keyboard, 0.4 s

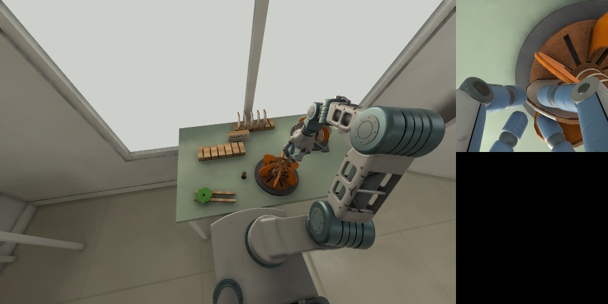R 328 623 449, -6 100 -3, -99 -6 9, 23, tips 0 -21 157, 21 0 157, 0 21 157, -20 0 157. Base. Camera 725, 0 80 60, 100 0 0

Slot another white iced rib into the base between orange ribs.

> r17
